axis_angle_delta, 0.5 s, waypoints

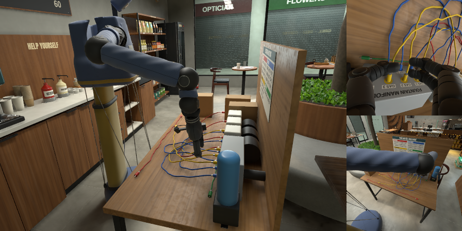R 605 -877 155, 16 30 -94, 4 95 31, 19, tips 0 -21 158, 15 20 160, -15 20 160. Base. Camera 542 -1744 637, -5 94 -34, 100 4 -5

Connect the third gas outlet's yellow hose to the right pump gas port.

position: -3.7 18.5 -2.2; rotation: -0.18 0.01 0.98 30.0; gripper: 1.9; thumb: 0.0 0.0 0.0; index: 0.0 0.0 0.0; middle: 0.0 0.0 0.0
base: 0.0 0.0 0.0
